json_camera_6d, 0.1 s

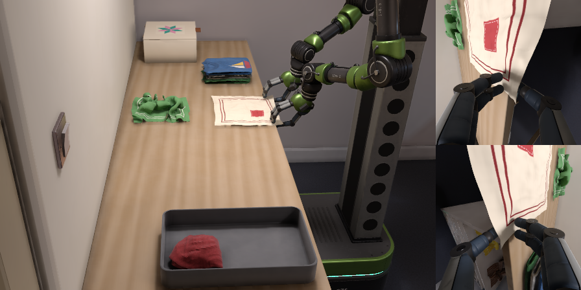R 212 -201 2121, -77 57 28, -63 -64 -43, 21, tips 0 -20 145, 12 18 146, -12 17 146. L 225 -90 1936, -77 57 28, 63 64 43, 14, tips 0 15 146, 12 -18 147, -12 -15 147. Base. Camera 914, 1 -86 -51
{"right": {"position": [0.212, -0.201, 2.121], "rotation": [0.069, 0.511, -0.857, -0.630, -0.643, -0.435], "gripper": 0.021, "thumb": [0.000, -0.020, 0.145], "index": [0.012, 0.018, 0.146], "middle": [-0.012, 0.017, 0.146]}, "left": {"position": [0.225, -0.090, 1.936], "rotation": [-0.069, -0.511, 0.857, 0.629, 0.644, 0.435], "gripper": 0.014, "thumb": [0.000, 0.015, 0.146], "index": [0.012, -0.018, 0.147], "middle": [-0.012, -0.015, 0.147]}, "base": [0.000, 0.000, 0.000]}

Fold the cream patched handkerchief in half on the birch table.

{"right": {"position": [0.214, -0.204, 2.120], "rotation": [0.069, 0.511, -0.857, -0.630, -0.643, -0.435], "gripper": 0.013, "thumb": [0.000, -0.016, 0.145], "index": [0.012, 0.014, 0.146], "middle": [-0.012, 0.012, 0.146]}, "left": {"position": [0.229, -0.092, 1.934], "rotation": [-0.068, -0.511, 0.857, 0.629, 0.645, 0.434], "gripper": 0.003, "thumb": [0.000, 0.009, 0.146], "index": [0.012, -0.012, 0.147], "middle": [-0.012, -0.009, 0.147]}, "base": [0.000, 0.000, 0.000]}
